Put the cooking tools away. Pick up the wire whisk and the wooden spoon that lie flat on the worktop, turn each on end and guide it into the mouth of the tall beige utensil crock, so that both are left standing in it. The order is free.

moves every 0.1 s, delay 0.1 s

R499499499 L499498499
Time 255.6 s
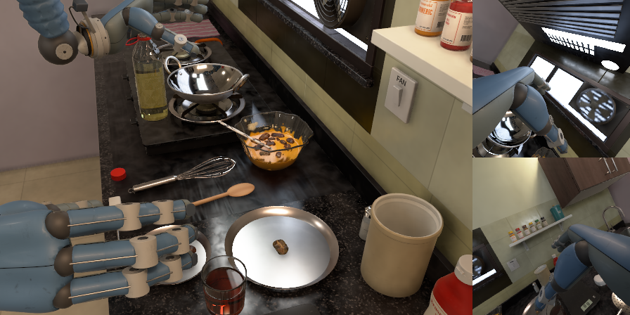C534 R463596358563535570577464448154t526483696i537667699m507668700r478668694e397503269 L473583514597524501493532405154t526517696i537333699m507332700r478331694e380482464

Li499500500m500503500
Li496500500m500531498r500517502
Li493500499m501569477r500566490
Li492500499m503584440r502593454
Li494499499m503559434r504577417
Lm503524454r504534428
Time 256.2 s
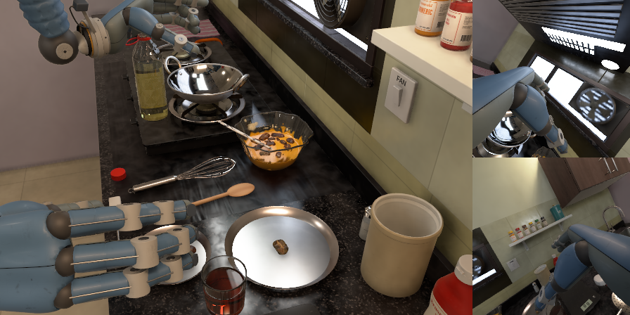C534 R463596358563535570578464448154t526483696i537667699m507668700r478668694e397503269 L473583514597524501493531405122t526517696i530333698m508406672r478402679e380482464

Li499500500
Lm500502490r500499490
Lt500499500i500501500m500500493
R498498499 L496496496501501500500t500491502i499509503
L492494491502502500500t500486502i499514502
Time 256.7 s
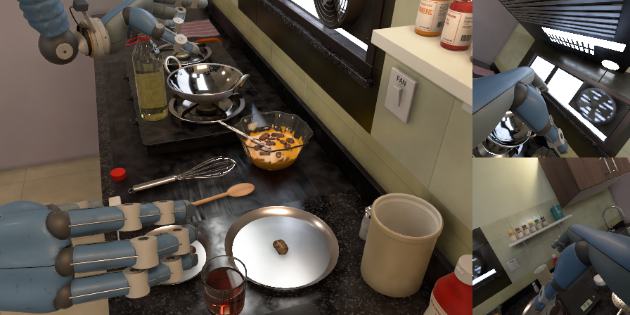C534 R463596358563535570578464448154t526483696i537667699m507668700r478668694e397503269 L473583514597524501493531405110t527518696i527333698m511430621r482435607e380482464

L488492487505504501500t500487501i500518501
L485492484509507502500t500492500i500512500
L484494482513510503500i500511500
L483498482516513504500i500513500
L483502482517515504500t500496498i500512500
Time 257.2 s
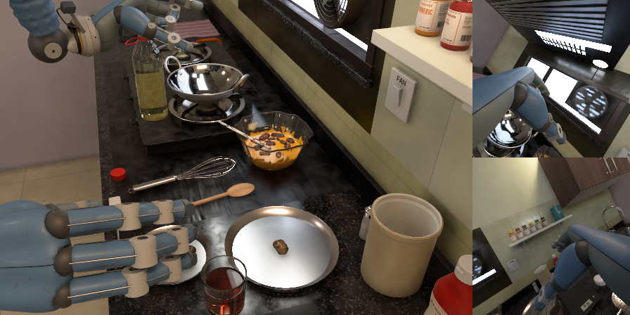C534 R463596358563535570578464448154t526483696i537667699m507668700r478668694e397502269 L469581509596527496485539409083t527500700i526355700m511429620r481435607e379481461

L483505482518516504500t500490500i500511500
L484508482518516504500t500488500i500512499
L484510483519516504500t500488500i501512495e527523492
L485512484519516504500t500489500i502512487e529526492
L486514484519516504500t500489500i504512480
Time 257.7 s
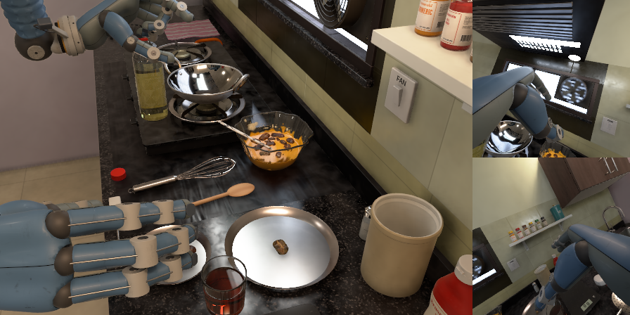C534 R463596358563535570578464448154t526483696i537667699m507668700r478668694e397502269 L463584501592536485466557426063t527491698i527374699m511429620r481435607e386486457

L487516485518516504500t500489500i503510485
L487517486518516504500t500490495i502508493e525526499
L488518486518516504500t501490490i500502499e515519510
L488519486518516504500t502489484i500503500e505510521
L488520486518516504500t502488483e497503528
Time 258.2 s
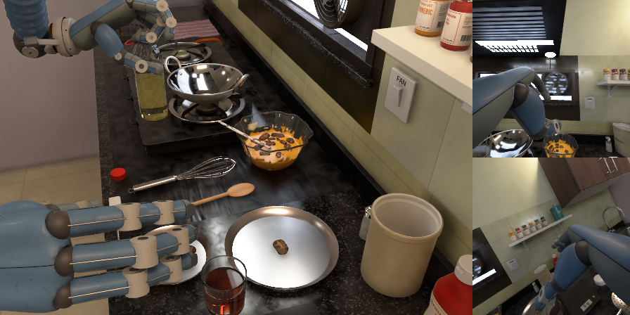C534 R463596358563535570578464448154t526483696i537667699m507668700r478668694e397502269 L457592494584549476445572457034t528471693i531393678m511430620r481435607e395495455

L488520487518516504500t501490488e493499529
L489521487518516505500t500497500i500503499r500500499e491497527
L489521487518516505500t500497503i501509497m500500496r500500496e489495525
L490523487518516505500t500500498i500499500m500501500r500501500e488494524
L490523487519516505500i499497501m500500501r500500501e491496517
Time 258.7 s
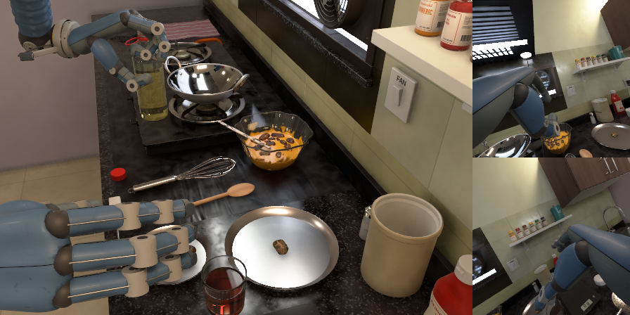C534 R463596358563535570578464448154t526483696i537667699m507668700r478668694e397502269 L453601489575560473435575487021t529459679i531395678m511430619r481435606e393495466

L490524488519516505500t500498497e501502503
L490525488519516506500
R499499498 L491527488519516506500
L492527487518516506500
L493528487518516506500
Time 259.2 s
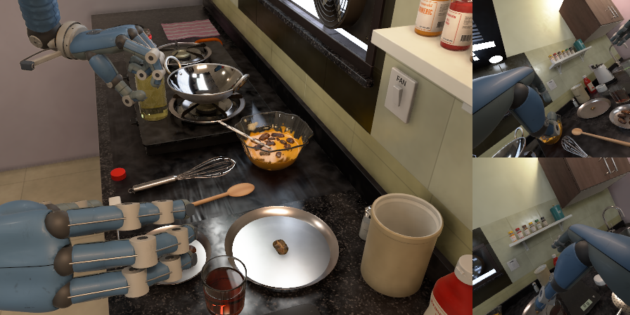C534 R463596358563535570578464448154t526483696i537667699m507668700r478668694e397502269 L448614484563574476431567526019t529456676i531394678m511430619r481435606e393495467

L493528488518516505500
L493530489519515505500
L493530489519515505500
L494531488519515505500
L494532489519515505500
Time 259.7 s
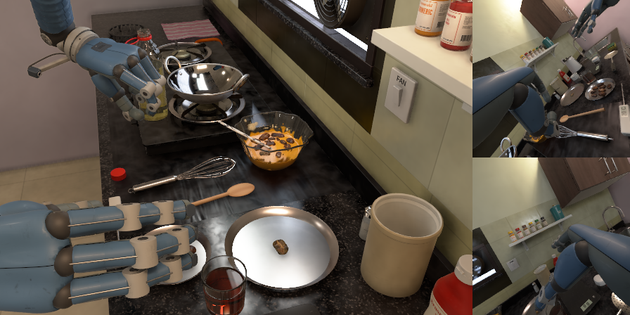C534 R463596358563535570578464448154t526483696i537667699m507668700r478668694e397502269 L445628480552584484436551558018t529456676i531394678m511430619r481435606e401502456

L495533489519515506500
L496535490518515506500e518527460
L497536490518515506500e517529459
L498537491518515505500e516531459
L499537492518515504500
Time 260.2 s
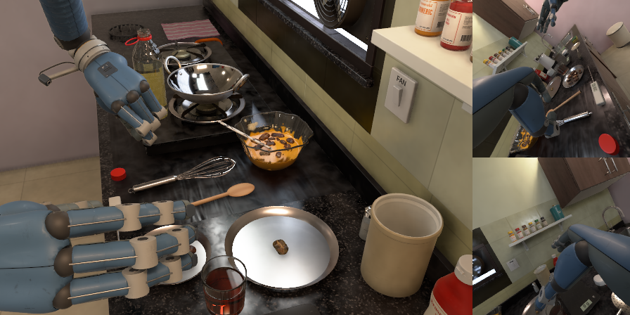C534 R463596358563535569577464448154t526483696i537667699m507668700r478668694e397502269 L443643476543590497449527582018t529456676i531394678m511430619r481435606e409512440

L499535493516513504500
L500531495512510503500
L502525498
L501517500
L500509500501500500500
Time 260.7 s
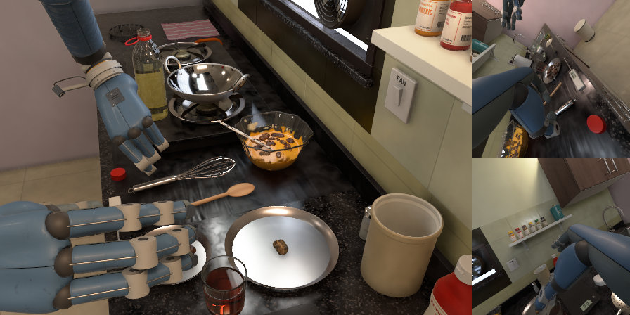C534 R463596358563535570578464448154t526483696i537667699m507668700r478668694e397502269 L443658475538592509463506593018t529456676i531394678m511430619r481435606e413523428

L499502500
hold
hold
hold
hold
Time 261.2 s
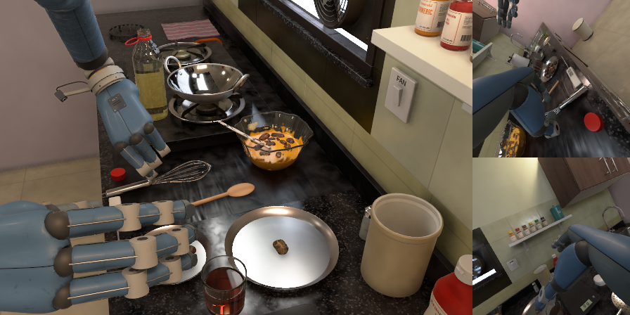C534 R463596358563535570578464448154t526483696i537667699m507668700r478668694e397502269 L444661475538592510463505593018t529456676i531394678m511430619r481435606e414524429

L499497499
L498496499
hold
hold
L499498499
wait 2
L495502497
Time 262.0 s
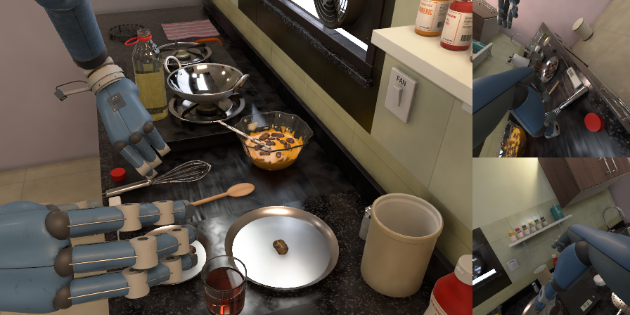C534 R463596358563535570578464448154t526483696i537667699m507668700r478668694e397502269 L443660475538592510463505593018t529456676i531394678m511430619r481435606e414524428

L490506494
L485512491
L482518490
L484522491
L488525493e509523502
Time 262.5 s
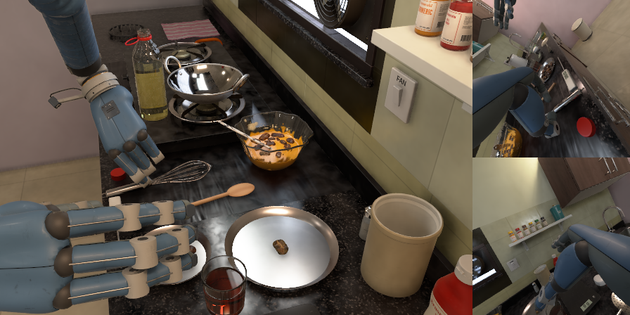C534 R463596358563535570578464448154t526483696i537667699m507668700r478668694e397502269 L439665472538592510463505593018t529456676i531394678m511430619r481435606e415526428

L493523496e509522502
L496520498
L499515499
L500511499
L500506499
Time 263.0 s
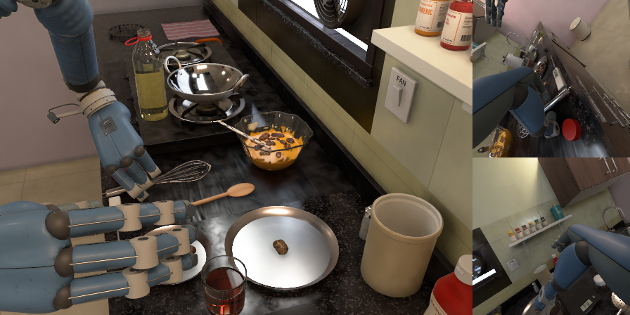C534 R463596358563535570578464448154t526483696i537667699m507668700r478668694e397502269 L437674471538592510463506593018t529456676i531394678m511430619r481435606e418534430

Lt501495501i501505500
hold
hold
Li500504501
Li500504501
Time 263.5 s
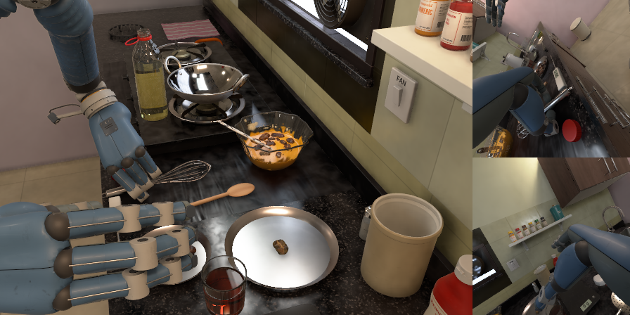C534 R463596358563535570578464448154t526483696i537667699m507668700r478668694e397502269 L438674471538592509463506593012t528451675i531397678m511430619r481435606e418534430

Li500504501
L499506501t501498500i500505500
Lt501497500
hold
Lt501497501i500505501
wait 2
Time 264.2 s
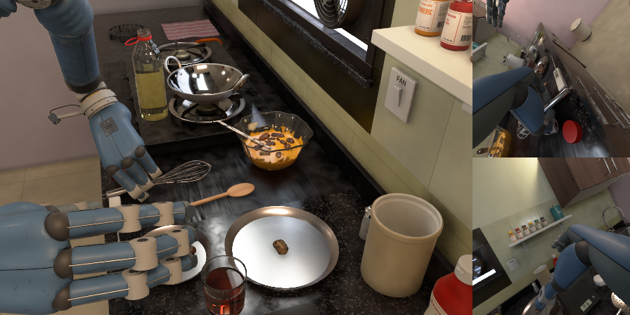C534 R463596358563535570578464448154t526483696i537667699m507668700r478668694e397502269 L438674470538592509463507593009t528449675i532399678m511430619r481435606e418534431

Lt501498500i501505500
Lt501498500
Lt501498500i501505500
Lt501497500
hold
hold
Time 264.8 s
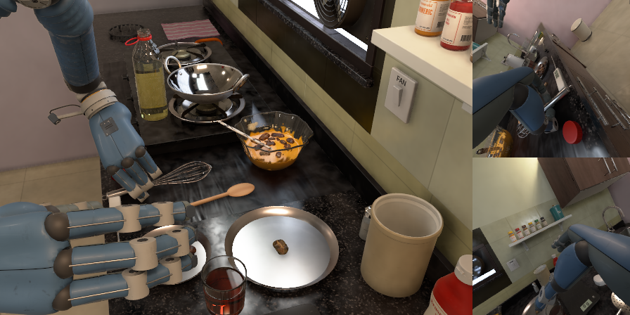C534 R463596358563535570578464448154t526483696i537667699m507668700r478668694e397502269 L438674470539592508463507593005t529445676i532400678m511430619r481435606e418534431

Lt500502500i500501500
Lt501496498i501507497m500500498r500500498
Lt502489495i503514494m500501495r500500495
Lt503483493i504519492m500501495
Li503517494m500500495r500500495
Lm500500495r500500495
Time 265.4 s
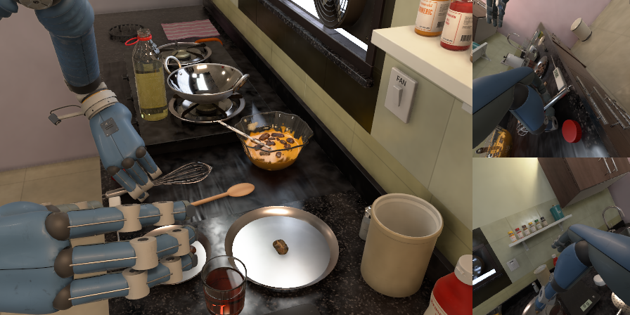C534 R463596358563535570578464448154t526483696i537667699m507668700r478668694e397502269 L438674470538592509463507593001t529443674i533402676m511430616r481435603e418534431

Lm500500495
Lm500500495r500499496
Lm500500495r500499496
Lm500500495r500499496
Lm500500495r500499496
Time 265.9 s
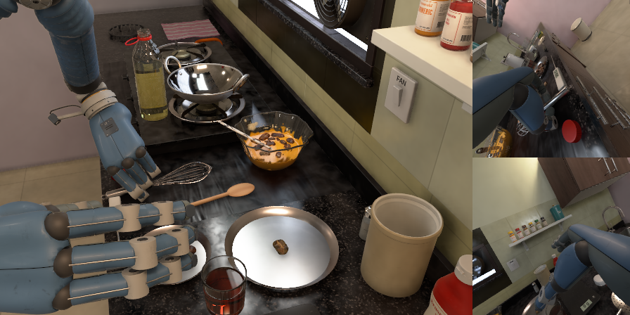C534 R463596358563535570578464448154t526483696i537667699m507668700r478668694e397502269 L438674470538592509463507593000t529442674i532402676m511430607r481434595e418534431

L497501502
L497498502m500498498r500498498
L498492501
L499486500
L503476496500499500500t503486494m500499499r500499499
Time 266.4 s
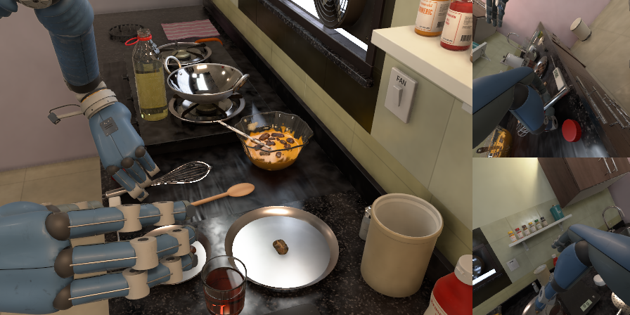C534 R463596358563535570578464448154t526483696i537667699m507668700r478668694e397502269 L438674471538592509463506593000t529442674i532403677m511429602r481432591e418534430

L506469491498498500500t502490496i502512495m500499498r500498498
L512463483492495501500t501494498i501508497m500499497r500498497
L518460478487492502500i501509497m500500499r500500499e488473497
L526459472482490502500t502491496i502511495
R499499500 L530460469480488503500t502488495i502513494m500501501r500501501
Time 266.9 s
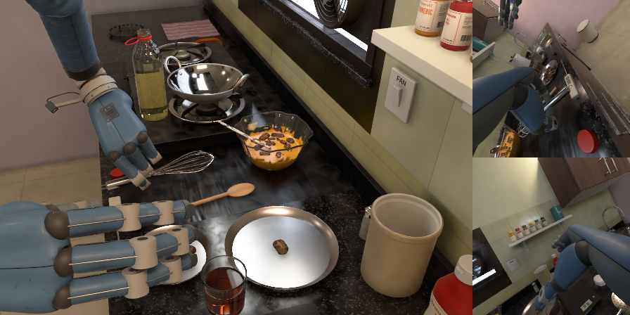C534 R463596358563535570578464448154t526483696i537667699m507668700r478668694e397502269 L440664468537593507460510591002t529443675i532403678m511427599r481430588e414523427

L533461466479488503500t503486494i503515493m500500501r500500501
L536461465480487502500t503485494i503516492m500500501
L538462464479488502500t503484493i503517491
L540462464479487501500t502483493i503518491
L542463465479487501500t503483493
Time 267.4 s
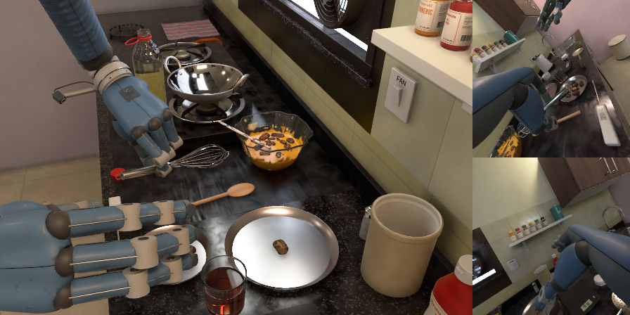C534 R463596358563535570578464448154t526483696i537667699m507668700r478668694e397502269 L455647452533593485442533575001t529443674i532404677m511428600r481431589e408512428

L542463465479487501500e492487504
L544464466479487501500
L545464466479487501500
L546464467480487501500
L546464467480487501500
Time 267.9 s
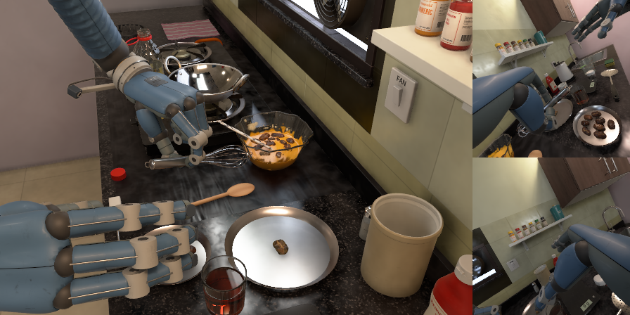C534 R463596358563535570578464448154t526483696i537667699m507668700r478668694e397502269 L474632436534587464429549550001t529443674i532404677m511428601r481431589e403504429

L547465468481487501500
L547466469480487501500e499498503
L548465470480487501500e500500502
L548466471481487501500
L549467472481487501500
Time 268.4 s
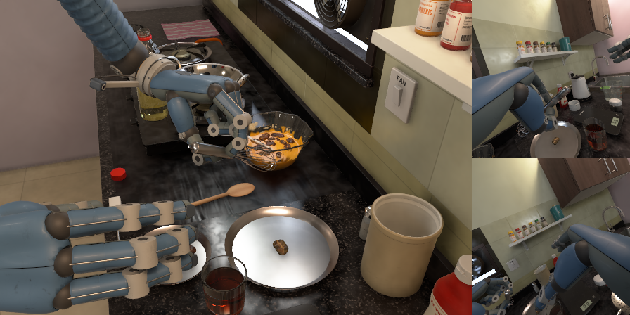C534 R463596358563535570577464448154t526483696i537667699m507668700r478668694e397502269 L495617422539575447420556521001t529443674i532404677m511428601r481431589e400500431

L550467473481487501500
L551468474481487501500
L551468474481486501500e506509497
L551469475481486502500e508511494
L552470475481486502500
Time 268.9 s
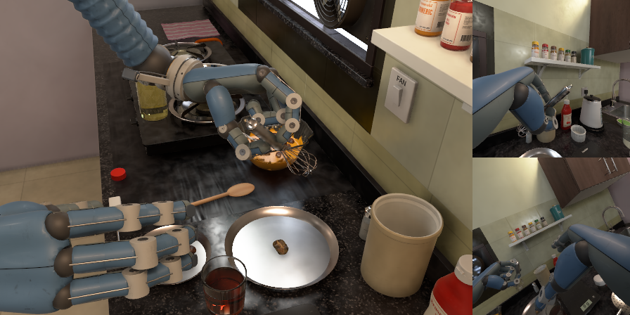C534 R463596358563535569577464448154t526483696i537667699m507668700r478668694e397502269 L517604410546560435417555491001t529443674i532404677m511428601r481431589e400500432

L554472476482486502500
L555474477482486502500
L555477479481486502500
L555479480481486502500e517529488
L551485482483486502500
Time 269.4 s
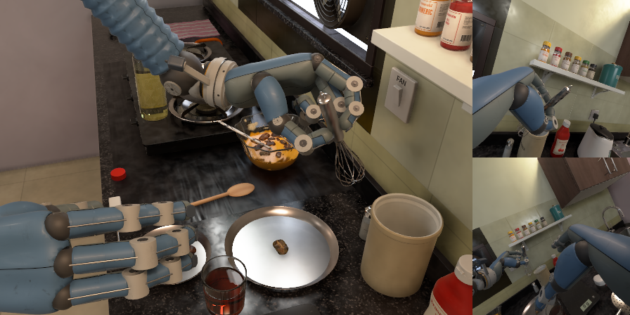C534 R463596358563535569577464448154t526483696i537667699m507668700r478668694e397502269 L541592399556544430419545463001t529443674i532404677m511428601r481431589e403504430

L545490484485488501500
L534495488488490501500
L525499492491492500500
L513500497495494500500
L505500499
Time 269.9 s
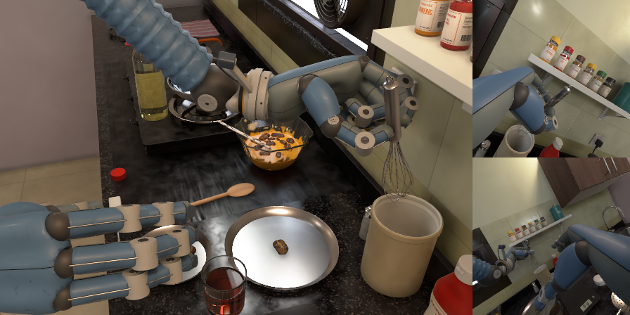C534 R463596358563535570578464448154t526483696i537667699m507668700r478668694e397502269 L560587393565530430424532444001t529443674i532404677m511428601r481431589e408513427

hold
hold
hold
hold
L499499501
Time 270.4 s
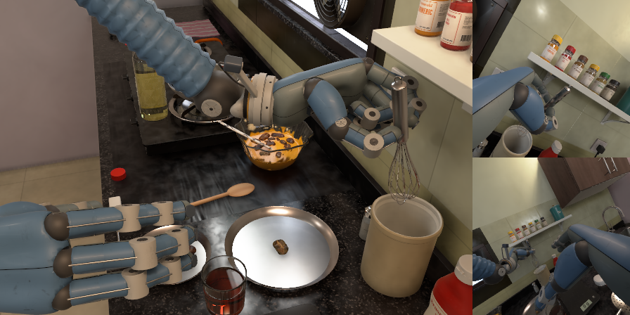C534 R463596358563535570578464448154t526483696i537667699m507668700r478668694e397502269 L562587392567529432426531441001t529443674i532404677m511428601r481431589e409515425

hold
L498499502
hold
L498499502
hold
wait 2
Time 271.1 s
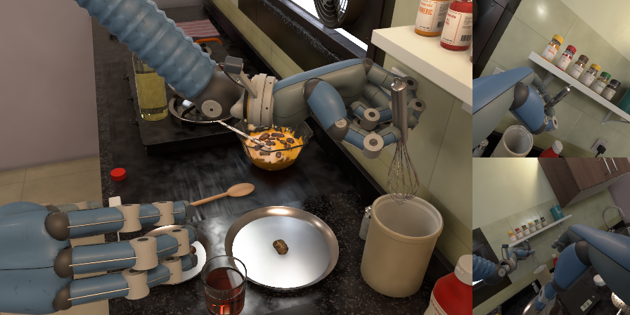C534 R463596358563535570578464448154t526483696i537667699m507668700r478668694e397502269 L562588393567529432426531441001t529443674i532404677m511428601r481431589e409515425

L499504498
L499512497
L500524498
L502533500500499502500
L508539503499498506500
L515541505499497511500e515533499
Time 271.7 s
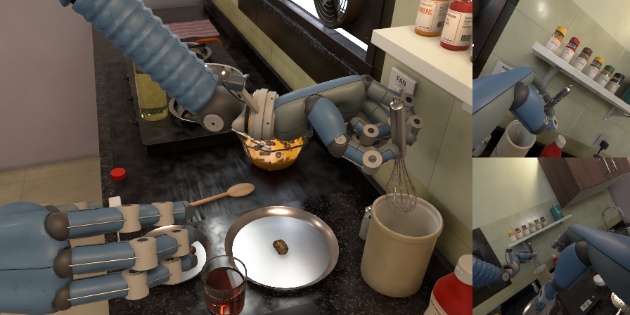C534 R463596358563535570578464448154t526483696i537667699m507668700r478668694e397502269 L562595392567530432426531441001t529443674i532404677m511428601r481431589e411519425

L521541505500496515500e514533498
L525540504501495517500
L526539503502495518500
L525538502502495517500
L521535502502495515500
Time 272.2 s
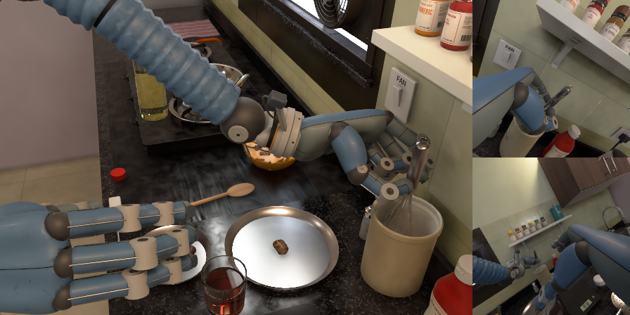C534 R463596358563535569577464448154t526483696i537667699m507668700r478668694e397502269 L573615393561544434423513437001t529443674i532404677m511428601r481431589e416530426

L515530502502496511500
L509523502501497507500
L505517502501498504500
L502510502501498502500
hold
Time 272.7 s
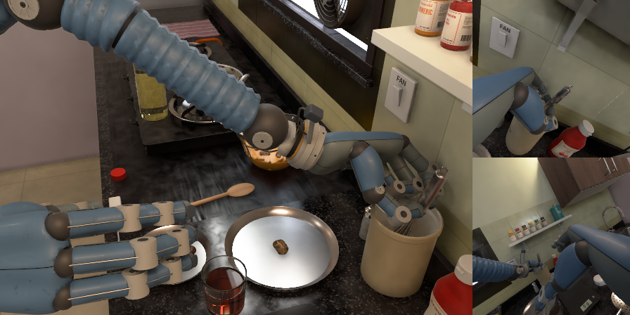C534 R463596358563535570578464448154t526483696i537667699m507668700r478668694e397502269 L578627393557553437424504435001t529443674i532404677m511428601r481431589e420541426

hold
Lt503487495i503515493
Lt503490497i502511495m500499498r500499499
Lt502494499i501508497
Lt501497499i501504498m500500499
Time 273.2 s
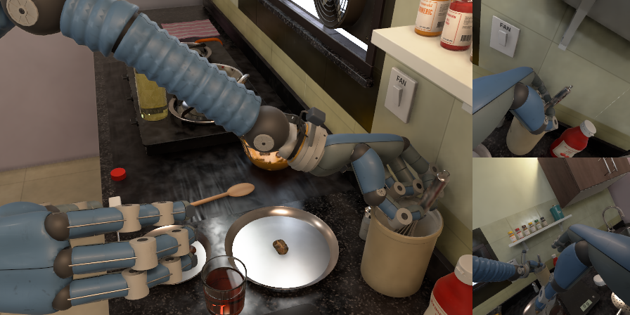C534 R463596358563535570578464448154t526483696i537667699m507668700r478668694e397502269 L579629394557554438425504434002t530443675i532404678m511427599r481430589e420543424

Lt500499499i500501500m500501502r500501501
Lt500501499i500499500m500501502
Lt500502499i500498499
Lt500503500i500497499
hold
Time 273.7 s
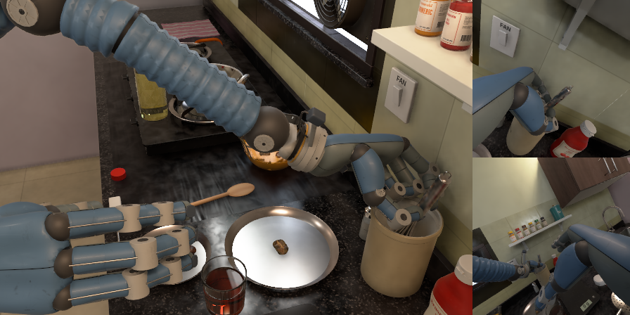C534 R463596358563535570578464448154t526483696i537667699m507668700r478668694e397502269 L579629394557554438425504434006t529446675i532401678m511428601r481431590e420543424

Lt500503500m500500502r500501502
Lt500503501i499499501m500501509r500502508
Lt500503501m500503512r500504510
Lt500503501i500499501m500502512r500503511
L495497504t500507500i499494500m500500509r500500503
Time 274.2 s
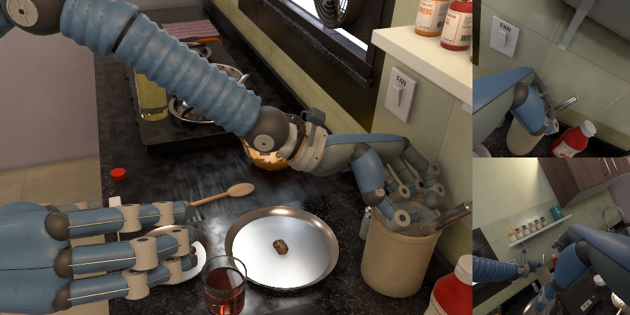C534 R463596358563535570578464448154t526483696i537667699m507668700r478668694e397502269 L579629394557554438425504434010t529450675i532399678m511430609r481434597e420543424

L490495509t500507500m500500504r500500505
L482493518m500500503r500500505
L473491526m500500502r500500506
L464490534501503500500r500500506
L456489539504507500500r500500501e494467548
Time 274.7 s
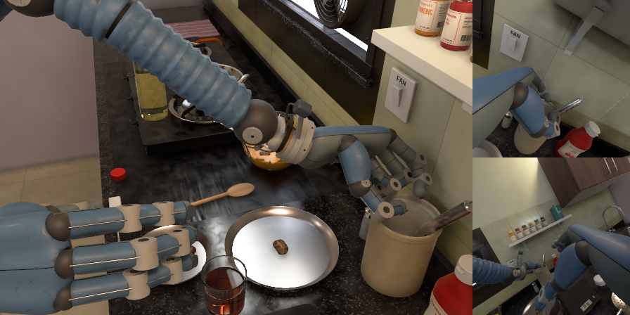C534 R463596358563535570578464448154t526483696i537667699m507668700r478668694e397502269 L573627400558554439426505433020t529458676i531393678m511430619r481435607e418536426

L451491540508512499500
L450493539511517499500r500500498
L450496536513520499500
L452498534513522499500
L454500532513523498500e487494578
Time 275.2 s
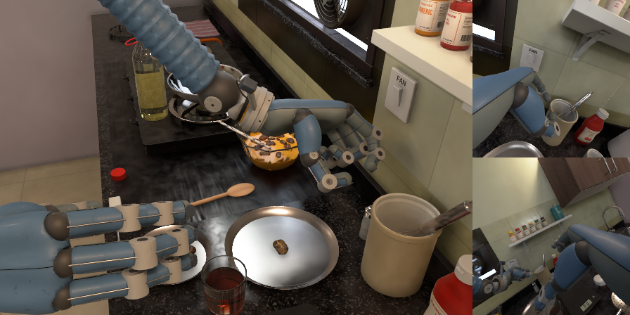C534 R463596358563535570578464448154t526483696i537667699m507668700r478668694e397502269 L553625417549561438416515448021t529458676i531393678m511430619r481435607e413519446

L455501530514523498500e486499573
L457502529514522498500t500494500i500505500e485502566
L458503528514522498500e485504560
L459503526514521498500i500505500e486504551
L459505525514521498500i500503500e488504541
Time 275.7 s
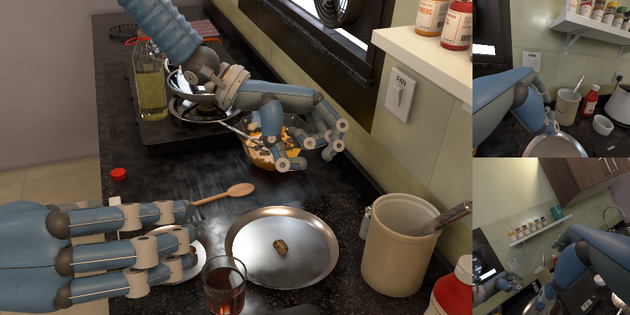C534 R463596358563535570578464448154t526483696i537667699m507668700r478668694e397502269 L535627430533573441406526480013t529453676i531397678m511430619r481435607e405514471

L461505524514521498500t500499500
L461507523514521498500i501503499m500500499r500500498
L462508523515521498500i500501500m500500501r500500499
L463509522515521498500i500499500
L464510521515520498500r500500501
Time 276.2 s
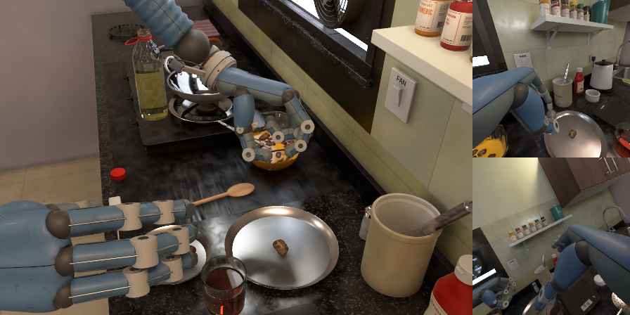C534 R463596358563535570578464448154t526483696i537667699m507668700r478668694e397502269 L518631441520584450406531514010t529451676i532400678m511430619r481435606e398511484

L465511520515520498500i500499500
L466512520515520498500
L467514519515521499500
L468516518515521499500
L469517517516520498500e508504489
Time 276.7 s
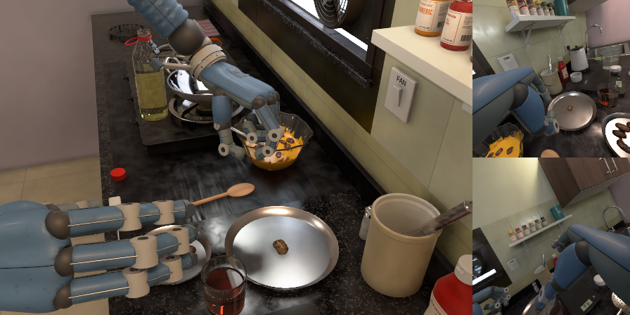C534 R463596358563535570578464448154t526483696i537667699m507668700r478668694e397502269 L504637450511593465416528546011t529451676i532399678m511430620r481435607e397508484

L470519516516520498500e508505490
L471520515516520498500
L472523514515520498500
L474526512515520498500
L478528510514519498500
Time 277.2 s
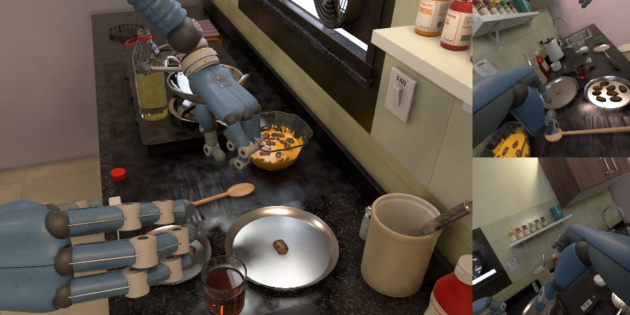C534 R463596358563535570578464448154t526483696i537667699m507668700r478668694e397502269 L492647458508598483434518573011t529451676i532399678m511430620r481435607e397507481

L483529507513517498500
L488528505511513499500e517519489
L492525503507508500500
L495518501
L497509500
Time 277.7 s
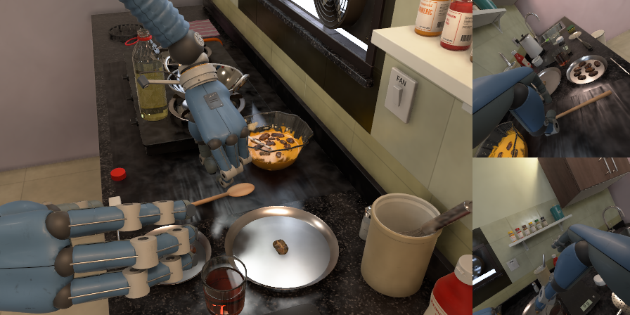C534 R463596358563535570578464448154t526483696i537667699m507668700r478668694e397502269 L486659462508600497450506586011t529451676i532399678m511430620r481435607e401511477

L499502499
hold
hold
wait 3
L498498498
L498498497
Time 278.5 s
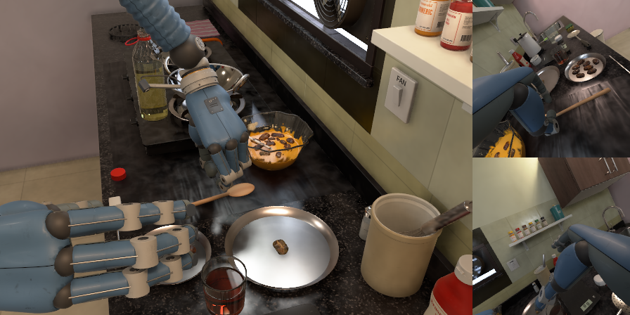C534 R463596358563535570578464448154t526483696i537667699m507668700r478668694e397502269 L486661462507600497450506587011t529451676i532399678m511430620r481435607e403513477

hold
hold
hold
hold
L500504499
L500511499
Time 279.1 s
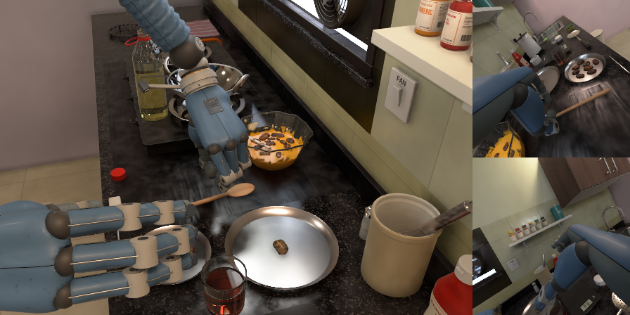C534 R463596358563535570578464448154t526483696i537667699m507668700r478668694e397502269 L486661461507600497450506587011t529451676i532399678m511430620r481435607e403513477

L501520499
L501526499
L500526499
L500523499
L499517499500500499500e508521505
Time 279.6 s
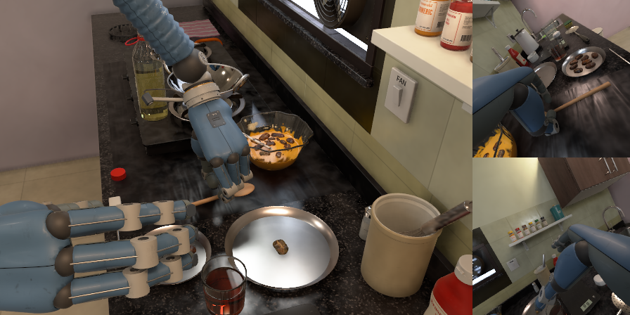C534 R463596358563535570578464448154t526483696i537667699m507668700r478668694e397502269 L487671461507600497450506587011t529451676i532399678m511430620r481435607e406519478

L499512499
L499507499
L499502500
hold
Lt500496501i500504501
